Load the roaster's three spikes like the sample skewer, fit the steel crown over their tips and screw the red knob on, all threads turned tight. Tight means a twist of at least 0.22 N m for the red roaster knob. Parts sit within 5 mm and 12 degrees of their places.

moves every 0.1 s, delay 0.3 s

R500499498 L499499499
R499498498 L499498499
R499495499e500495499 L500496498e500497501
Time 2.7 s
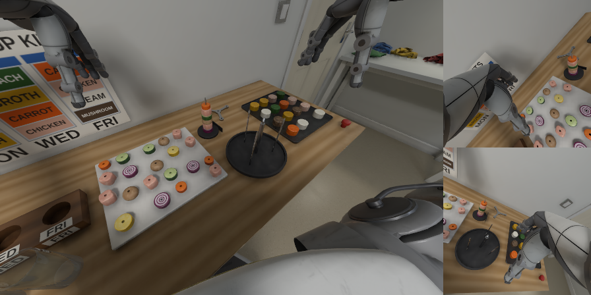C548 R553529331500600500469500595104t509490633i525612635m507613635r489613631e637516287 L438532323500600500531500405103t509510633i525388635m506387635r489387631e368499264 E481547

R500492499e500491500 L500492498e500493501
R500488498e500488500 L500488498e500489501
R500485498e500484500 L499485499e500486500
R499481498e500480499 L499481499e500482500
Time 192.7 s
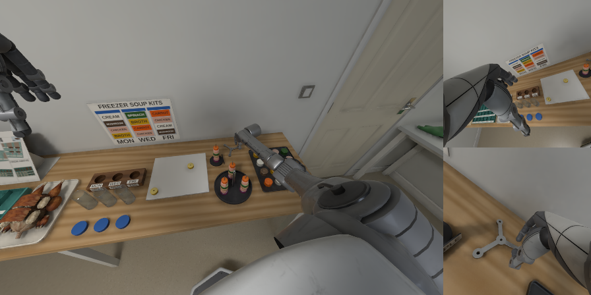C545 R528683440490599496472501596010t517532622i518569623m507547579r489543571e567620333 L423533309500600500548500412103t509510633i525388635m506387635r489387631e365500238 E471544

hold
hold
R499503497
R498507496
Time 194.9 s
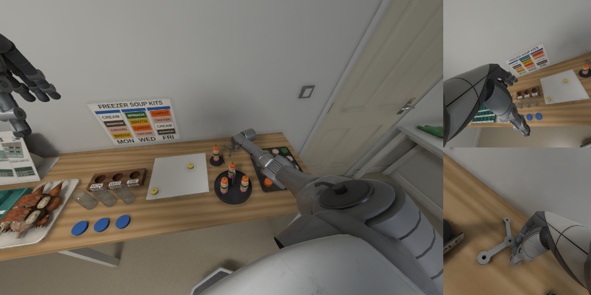C545 R524691441490599498471499596001t518538623i519564624m507547580r489543571e558619336 L423533309500600500548500412103t509510633i525388635m506387635r489387631e365500238 E471544

Rt501511496i502491496
Rt501510497m500500496r500500497
Rt501510497i502491496m500500497r500500497
Rt500510497m500500497r500500497
Rt500509497m500500497r500500497
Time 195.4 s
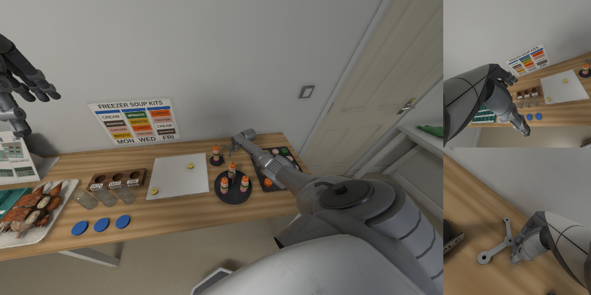C545 R524692441490599497471500596000t518540622i519563623m507547577r489543569e558619336 L423533309500600500548500412103t509510633i525388635m506387635r489387631e365500238 E471544

R500499498t501512496i502488495m500500497r500501497
R500496498t502519492i503482490m500500497r500501497
R500492498t502521490i503480488m500500497
R501483498t502522490i503479488m500501497r500501498
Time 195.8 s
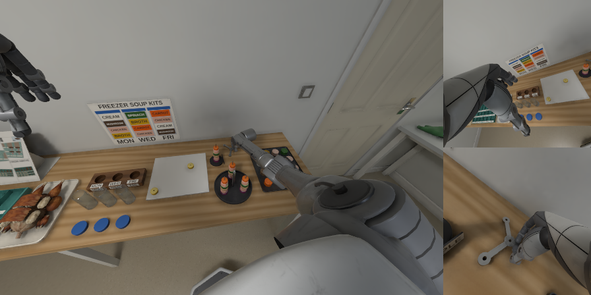C545 R524692441490599497471500596000t518540622i520563623m507547573r489544565e558619336 L423533309500600500548500412103t509510633i525388635m506387635r489387631e365500238 E471544

R500475498t502522490i504479488
R500466498500499500500t502522490m500501499r500501498
R500460498t502522489m500501499r500501499
R500456498500496500500t502522489r500501499
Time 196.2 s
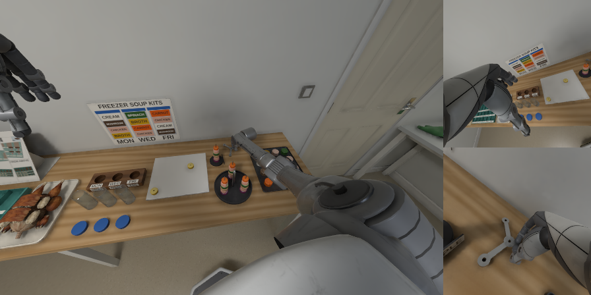C545 R524689441490599497471500596000t518541622i520563623m507547569r489545562e560619335 L423533309500600500548500412103t509510633i525388635m506387635r489387631e365500238 E471544

R499455497500492501500t502522489
R499454495499487501500t502522489
R499454492499483501500t502522489
R499455488499481501500t502522489
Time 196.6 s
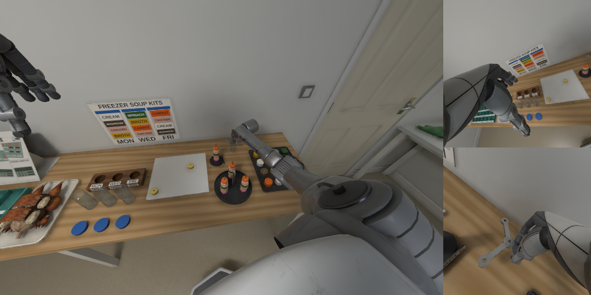C545 R524673440491600497469500595000t518541622i520562623m507549568r489546560e567618335 L423533309500600500548500412103t509510633i525388635m506387635r489387631e365500238 E471544

R499457484499481501500t502522489
R498460478499481502500t502522489
R497464472498480502500t502522489
R496470467498480501500t502522489
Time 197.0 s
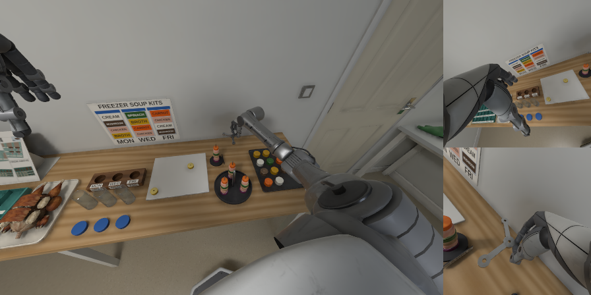C545 R524655437491599495448500586000t518541622i520562623m507549568r489546560e576611338 L423533309500600500548500412103t509510633i525388635m506387635r489387631e365500238 E471544

R496475463498481501500t502522489
R496482459498481501500t502522489
R496487457498481501500t502522489
R495493456498481501500t502522489
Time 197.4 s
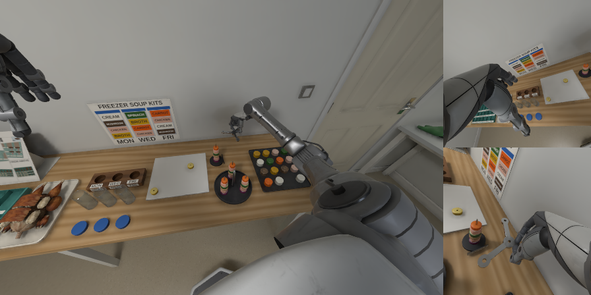C545 R523640426492599491426500568000t518541622i520562623m507549568r489546560e585606338 L423533309500600500548500412103t509510633i525388635m506387635r489387631e365500238 E471544

R495497455498480501500t502522489
R495499455498480501500t502522489
R495501455498481501500t502522489
R495504455498481500500t502522489
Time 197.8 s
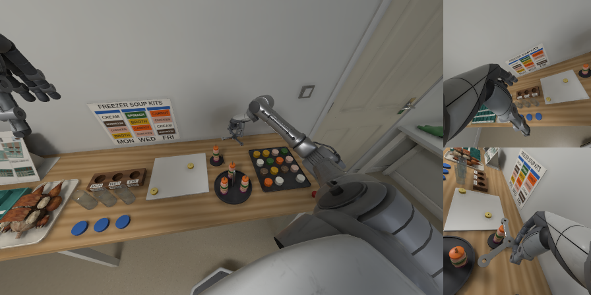C545 R521635409494599488411500545000t518541622i520562623m507549568r489546560e593605334 L423533309500600500548500412103t509510633i525388635m506387635r489387631e365500238 E471544

R495505456498481500500t502522489
R495505459497483500500t502522489
R496505463497485500500t502522489
R497504468498488501500t502522489
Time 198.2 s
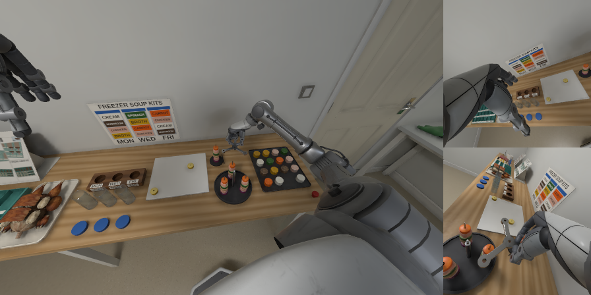C545 R519636390498599486402500518000t518541622i520562623m507549568r489546560e598606329 L423533309500600500548500412103t509510633i525388635m506387635r489387631e365500238 E471544

R497504473499492501500t503522489
R498503480499496500500t503522489
R499501487t503522489
R499500494t503522489
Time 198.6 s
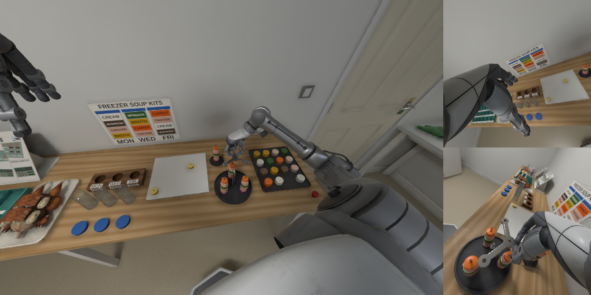C545 R517639375501599483400500496000t518541622i520562623m507549568r489546560e601608326 L423533309500600500548500412103t509510633i525388635m506387635r489387631e365500238 E471544

R499499497t503522489
Rt503522489
Rt503522489
Rt503522489
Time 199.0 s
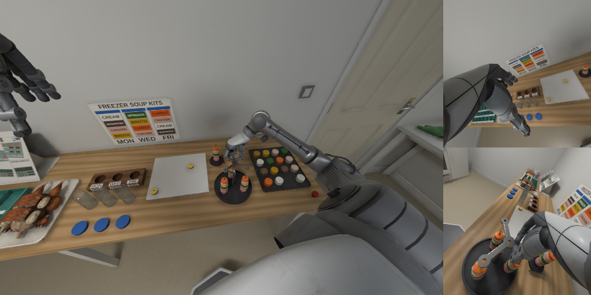C545 R517640369502599483400500493000t518541622i520562623m507549568r489546560e602609324 L423533309500600500548500412103t509510633i525388635m506387635r489387631e365500238 E471544

R500499498500501500500t503522489
R500500498500502500500t503522489
R500504497501504499500t503522489
R500509496501505498500t503522489
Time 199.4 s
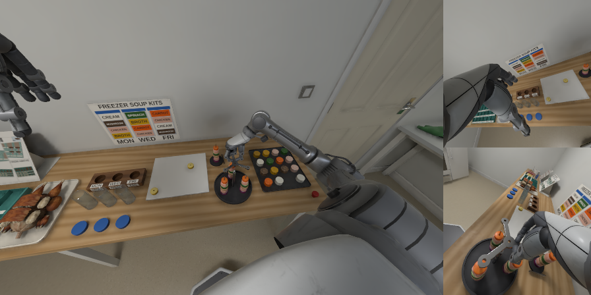C545 R517640369501598483400500493000t518541622i520562623m507549568r489546560e602609323 L423533309500600500548500412103t509510633i525388635m506387635r489387631e365500238 E471544

R500514497501504499500t503522489
R500516498500502500500t503522489
R500512498500501500500t503522489
R500507498t503522489
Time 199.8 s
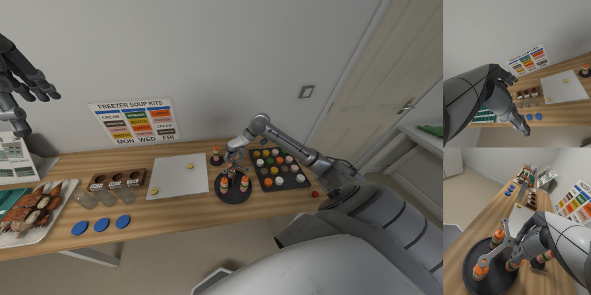C545 R517643368502599483400502499000t518541622i520562623m507549568r489546560e603610322 L423533309500600500548500412103t509510633i525388635m506387635r489387631e365500238 E471544

R500503499t503522489
Rt503522489
Rt503522489
Rt503522489
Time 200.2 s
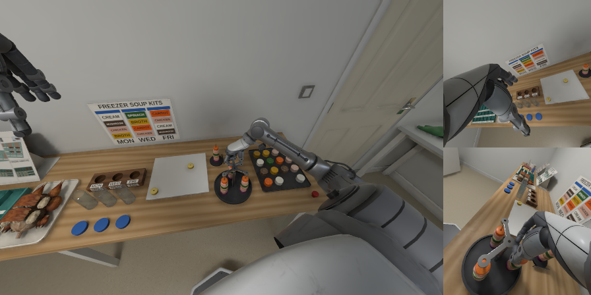C545 R517648368502599483400502500000t518541622i520562623m507549568r489546560e603612319 L423533309500600500548500412103t509510633i525388635m506387635r489387631e365500238 E471544

Rt503522489
R500500498t503522489
R500502498t503522489
R500504499499500499500t503522489
R500504499t503522489
R499504499500500500500t503522489
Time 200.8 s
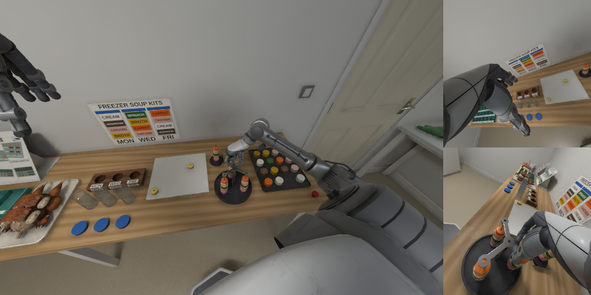C545 R517649368502599483400502500000t518541622i520562623m507549568r489546560e602612319 L423533309500600500548500412103t509510633i525388635m506387635r489387631e365500238 E471544

R500504498t503522489
R500504498t503522489
R500505499t503522489
R499505499t503522489
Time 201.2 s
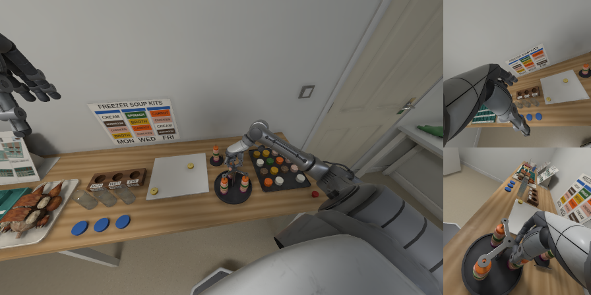C545 R517651368503598483400503500000t518541622i520562623m507549568r489546560e602613319 L423533309500600500548500412103t509510633i525388635m506387635r489387631e365500238 E471544

R499504499t503522489
R500503498t503522489
R500503498t503522489
Rt503522489
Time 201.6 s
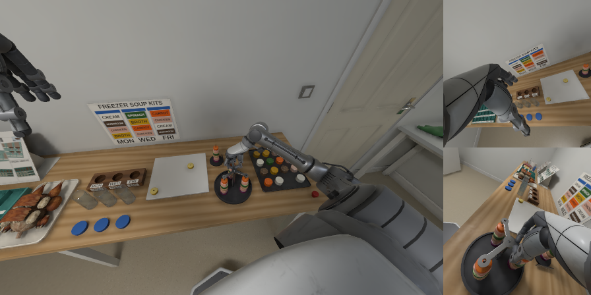C545 R517654369502598483400502500000t518541622i520562623m507549568r489546560e602614319 L423533309500600500548500412103t509510633i525388635m506387635r489387631e365500238 E471544

Rt502517493i503484491
Rt501506498i501494497
R500500498t500499500i498500500
Ri494501500
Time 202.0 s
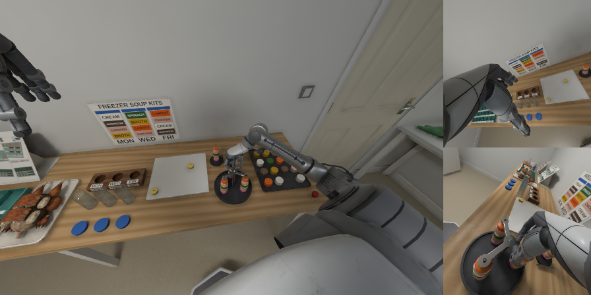C545 R517655369502598483400502500000t518541622i520562623m507549568r489546560e601615318 L423533309500600500548500412103t509510633i525388635m506387635r489387631e365500238 E471544

Rt500499500i498501500
Rt500499500i499501500
Rt500497500i499503499
Rt499492500i499507500m500499504r500499503
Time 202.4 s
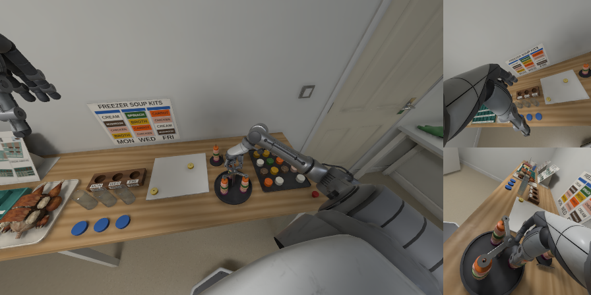C545 R517655368502598483400502500001t518539622i521564624m507549568r489546560e602615318 L423533309500600500548500412103t509510633i525388635m506387635r489387631e365500238 E471544

Rt498490500i497509500m500498507r500499506
Rt499493500i498506500m500498508r500499506
Ri499502500m500499508r500499506
Ri500499500r500499505
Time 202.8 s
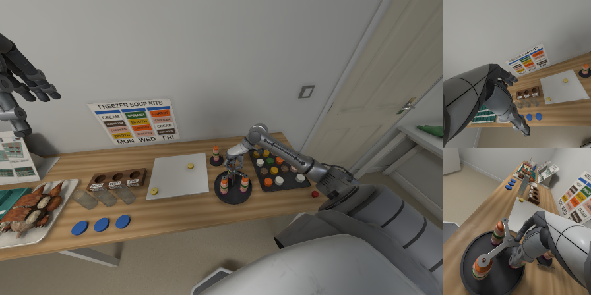C545 R517656369503598483400503500008t517534622i520569624m507548570r489546562e601615318 L423533309500600500548500412103t509510633i525388635m506387635r489387631e365500238 E471544

Rm500501504r500499504
hold
hold
hold
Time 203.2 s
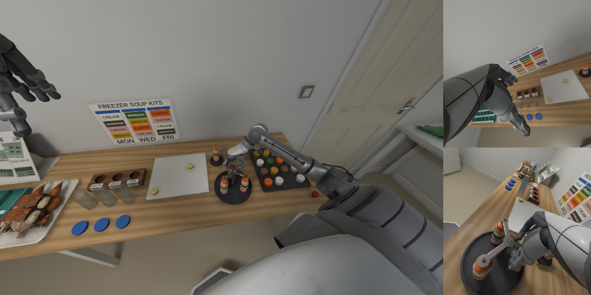C545 R517656369502598483400502500014t516529622i518572624m507546579r489544569e601615318 L423533309500600500548500412103t509510633i525388635m506387635r489387631e365500238 E471544

R500493499r500500501
R500485498
R500474498500500501500
R501466498
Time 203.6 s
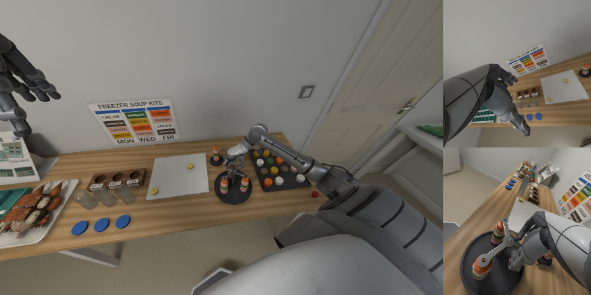C545 R517655368502598483400503500015t516529622i518572624m507547580r489544571e601615318 L423533309500600500548500412103t509510633i525388635m506387635r489387631e365500238 E471544

R508468498500500501500
R515476496500500501500
R517486496500500501500
R514494496
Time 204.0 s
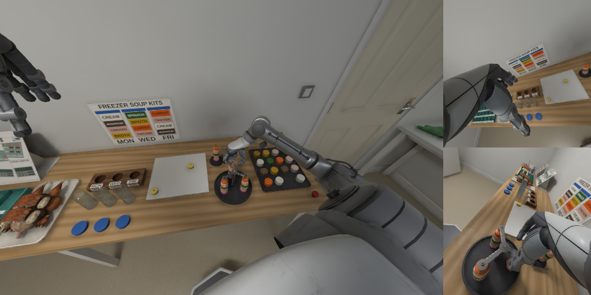C545 R518644368501599483400501500015t516529622i518572624m507547580r489544571e603611320 L423533309500600500548500412103t509510633i525388635m506387635r489387631e365500238 E471544

R508498497
hold
hold
hold
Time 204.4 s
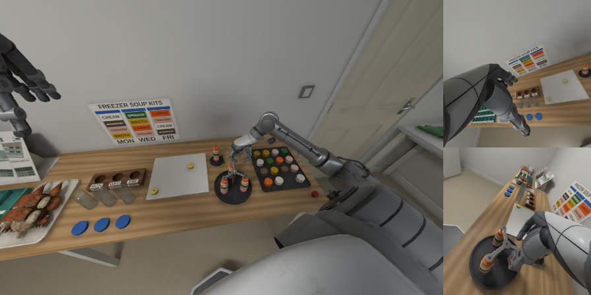C545 R524639367500599483400500500015t516529622i518572624m507547580r489544571e609607318 L423533309500600500548500412103t509510633i525388635m506387635r489387631e365500238 E471544

hold
Rt499497503i499505504m500500504
Rt497487510i500517511m499505524
Rt494473512i503531512m498529547
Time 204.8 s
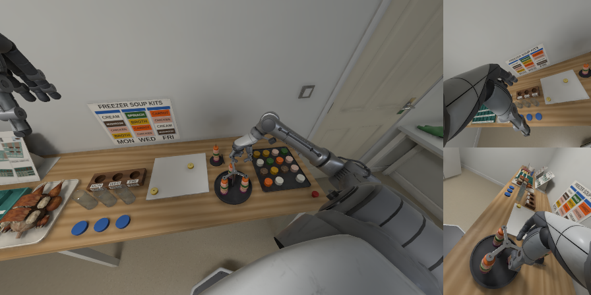C545 R524639367500599483400500500015t516529622i518572624m507547580r489544571e609607318 L423533309500600500548500412103t509510633i525388635m506387635r489387631e365500238 E471544

Rt494468507i505532506m497556548
Rt496474501i506521500m498553529
Ri506510498m503538508
Rm503518500
hold
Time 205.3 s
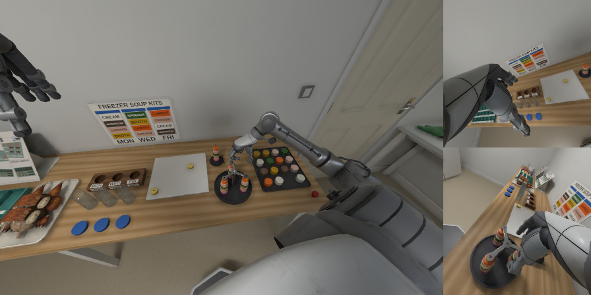C545 R524639367500599483400500500067t511504635i520603636m504573627r489544571e609607318 L423533309500600500548500412103t509510633i525388635m506387635r489387631e365500238 E471544

Rt500499500m501503500
Rt501503501i500495501m500497501
R503496498t501507501i500492501m500493501
R507495497t502510500i500489500m500490500
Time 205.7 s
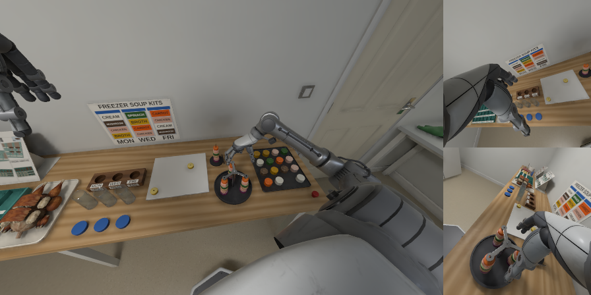C545 R524639367500599483400500500104t509491633i526613634m507612635r489544571e609607318 L423533309500600500548500412103t509510633i525388635m506387635r489387631e365500238 E471544

R519500495500501500500t502510500i500489500m500489500
R531507493501502500500t502509500i500490500m500489500
R540514491502504500500t501509500i500490500m500489500e522500470
R545518490502505500500t502510500i500489500m500489500e523501464
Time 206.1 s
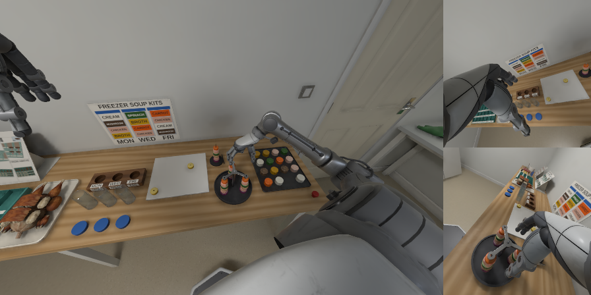C545 R526638367500599483400500500088t510499634i526602635m507604635r489544571e610606317 L423533309500600500548500412103t509510633i525388635m506387635r489387631e365500238 E471544

R547520490502506500500t502510500i500489500m500489500e523499463
R547520491503506499500t502510500i500490500m500489500e520498464
R546520491503505499500t501509500i500495500m500495500e517499465
R546521490502505499500t500503500i500496500m500496500
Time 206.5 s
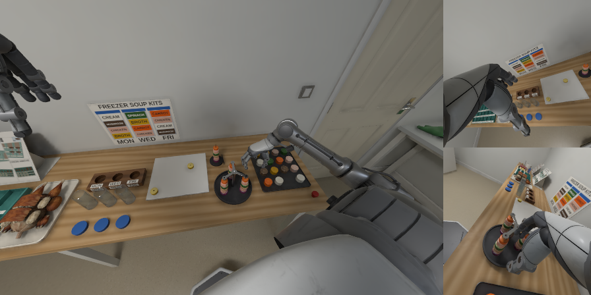C545 R544645363499599486400500507063t512510634i526589635m507590636r489544571e620605305 L423533309500600500548500412103t509510633i525388635m506387635r489387631e365500238 E471544

R546521490502506499500t500503500
R546520490503506499500t500501500m500497500
R546520490503505499500t500508499i499495500m500495499r500500498
R547520490502505499500t500501500i500501500m500499500r500499500
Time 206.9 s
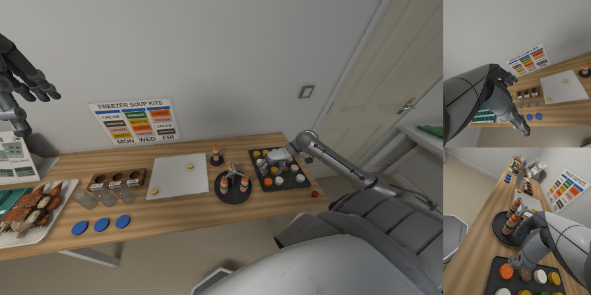C545 R564654360498599489401499515047t513519634i526581635m507582636r489544571e628605288 L423533310500600500548500412103t509510633i525388635m506387635r489387631e365500239 E471544

R547520490502506499500i500501500m500501500
R546520490503506499500r500500501
R546519490503506498500
R547518490502506498500
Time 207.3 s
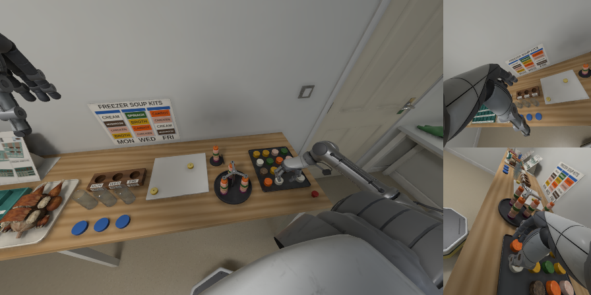C545 R584663356497600493403499523040t514523634i525579635m507579635r489543571e631604275 L423533310500600500548500412103t509510633i525388635m506387635r489387631e364500239 E471544

R548517490502505498500
R547516490503505498500
R545514491503505499500
R541512491502504499500
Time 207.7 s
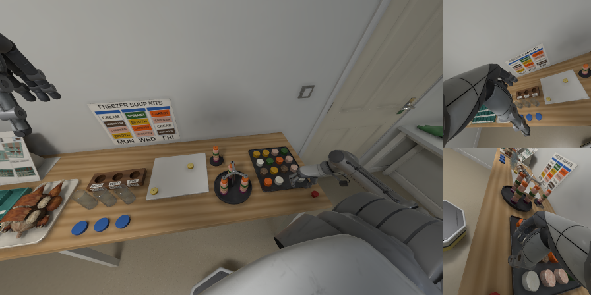C545 R605672352498600497405499532044t514521634i525580635m507580635r489544571e632604265 L423533310500600500548500412103t509510633i525388635m506387635r489387631e364500239 E471544

R529508493501503499500
R518504496
R508501498500500499500
hold
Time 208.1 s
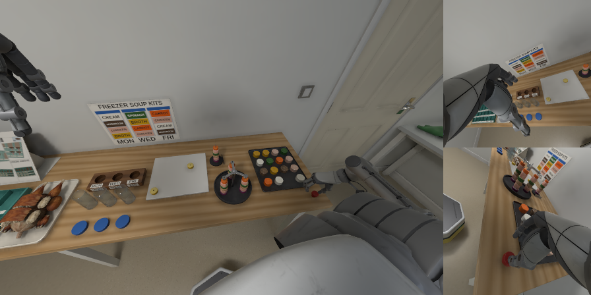C545 R623678349499600500408499538044t514521634i525580635m507580635r489544571e632604261 L423533310500600500548500412103t509510633i525388635m506387635r489387631e364500239 E471544

hold
hold
R500504499
R500510500t500502500i500498500m500498500
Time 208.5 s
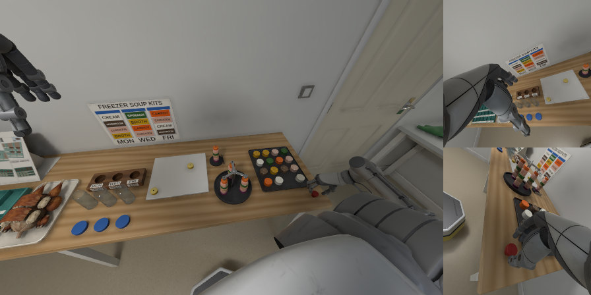C545 R627679348500600500408500539044t514521634i525580635m507580635r489544571e632604261 L423533310500600500548500412103t509510633i525388635m506387635r489387631e364500239 E471544

R500513500t501506500i500495500m500495500
R500511499t501509500i500492500m500491500
R499506499500500499500t502511500i500490500m500490500
Rt500502500i500499500m500499500
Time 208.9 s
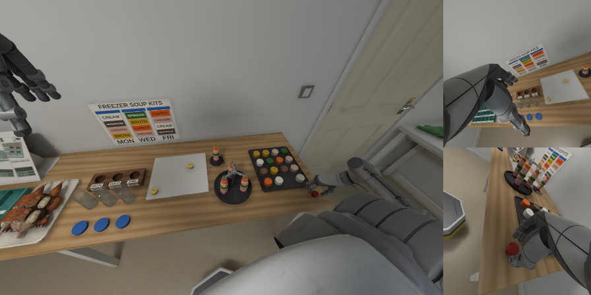C545 R627682349500600500408500539042t514522634i525579635m507580635r489544571e632605262 L423533310500600500548500412103t509510633i525388635m506387635r489387631e364500239 E471544

R500499498t501512497i499495499m500495498r500500498
Rt502525492i498490497m500489495r500500497
Rt503532488i498484495m499484493r500500497
Rt503530489r500500497
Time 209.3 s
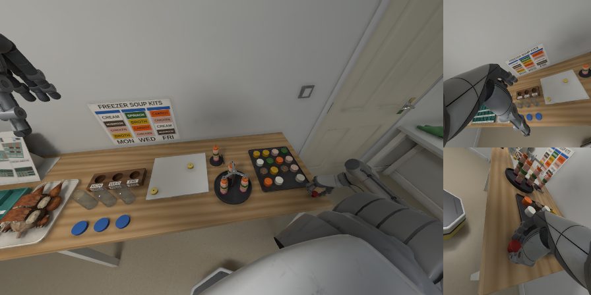C545 R627685349500600500408500538029t515528635i526573636m507573636r489544571e631606263 L423533310500600500548500412103t509510633i525388635m506387635r489387631e364500239 E471544

Rt503531488i498482494m499483493r500500497
Rt503531488r500500497
R499498499t503531488r500500497
R498492499t503531488m500484494r500501497
R495485499500499500500t503531488r500501497
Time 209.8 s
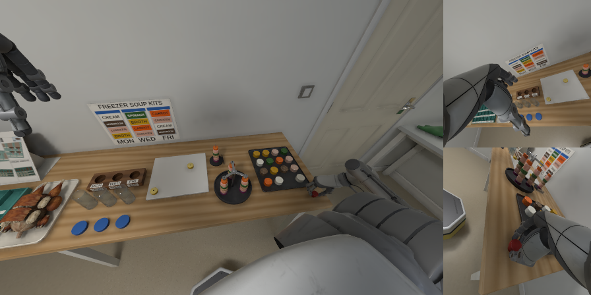C545 R627685349500600500408500539025t515531634i525572635m506572635r489544567e631606263 L423533310500600500548500412103t509510633i525388635m506387635r489387631e364500239 E471544

R485476500500495500500t503531488r500501497
R475469502500489500500t502531488
R468468503500485500500t502531488r500501498
R464471504500482501500t502531488
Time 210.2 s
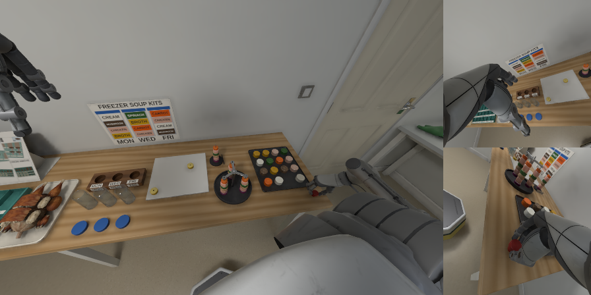C545 R626682349500600500408501538025t515531634i526572635m507572635r489545563e632605262 L423533310500600500548500412103t509510633i525388635m506387635r489387631e364500239 E471544

R462474504500481501500t502531488r500502499
R461475504500480501500t502531488
R460476504500480501500t502531488
R459477504500481501500t502531488
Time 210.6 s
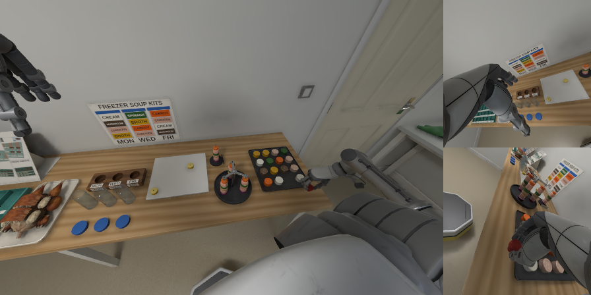C545 R613669351501600500402501518025t515531634i526572635m507572635r489546561e635600265 L423533310500600500548500412103t509510633i525388635m506387635r489387631e364500239 E471544

R459478504499481500500t502531488
R459479504499481500500t502531488
R458480504500481501500t502531488
R458481504500481501500t502531488
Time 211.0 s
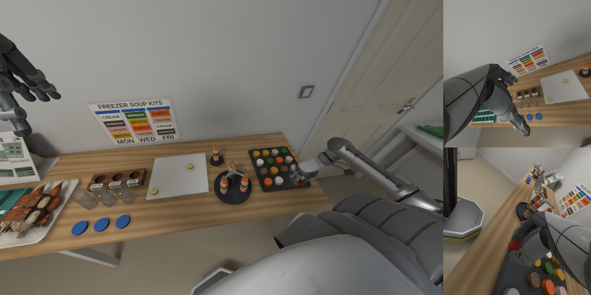C545 R596660353500600501401500489025t515531634i526572635m507572635r489547560e635597274 L423533310500600500548500412103t509510633i525388635m506387635r489387631e364500239 E471544

R458482504500481501500t502531488
R457483504500481501500t502531488
R456485504500481500500t502531488
R457485504500481500500t502531488
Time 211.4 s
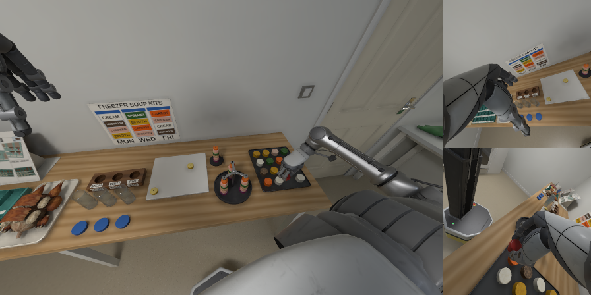C545 R579652355501600500408501461025t515531634i526572635m507572635r489547560e633595289 L423533310500600500548500412103t509510633i525388635m506387635r489387631e364500239 E471544

R456486504500481501500t502531488
R456488505500481501500t502531488
R455490505500481500500t502531488e467502542
R455491504500481500500t502531488e467495543
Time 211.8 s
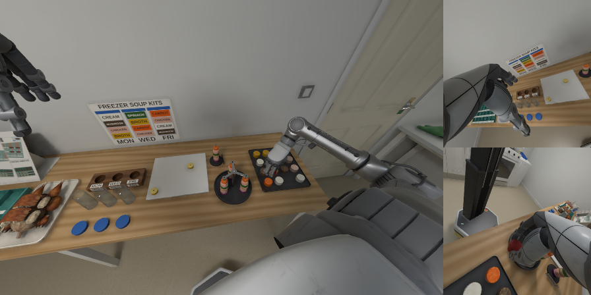C545 R560645358501600500423501437025t515531634i526572635m507572635r489547560e626595305 L423533310500600500548500412103t509510633i525388635m506387635r489387631e365500239 E471544

R455493504500481501500t502531488e466489543
R455495504500481501500t502531488e463489541
R456498504500483501500t501531488e460493537
R458500504500485501500t501531488e461496531
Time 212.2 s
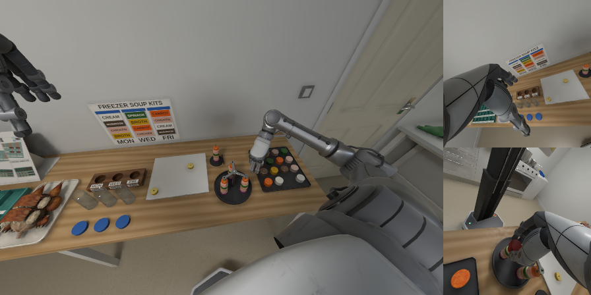C545 R541641360501600500444501417025t515531634i526572635m507572635r489547560e613595323 L423533309500600500548500412103t509510633i525388635m506387635r489387631e365500238 E471544

R468501502500491501500t501531488e470495523
R479501501500496500500t501531488e480498513
R491501499t501531488e490501505
Rt501531488
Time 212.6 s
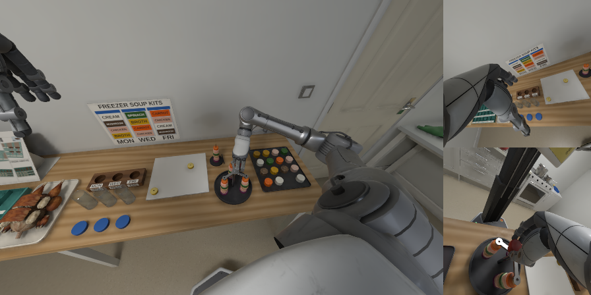C545 R523641363500600500467500405025t515531634i526572635m507572635r489547560e598591339 L423533309500600500548500412103t509510633i525388635m506387635r489387631e365500238 E471544

Rt501531488
R500499499501500501500t501531488
Rt501531488
Rt501531488
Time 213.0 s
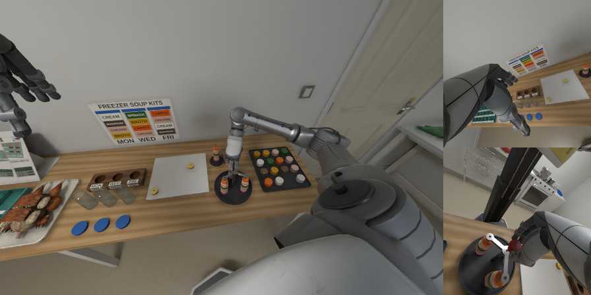C545 R517642364501600499471500404025t515531634i526572635m507572635r489547560e593591342 L423533309500600500548500412103t509510633i525388635m506387635r489387631e365500238 E471544

R501501499t501531488
R502503498t501531488
R501504498t501531488
R500505498t501531488
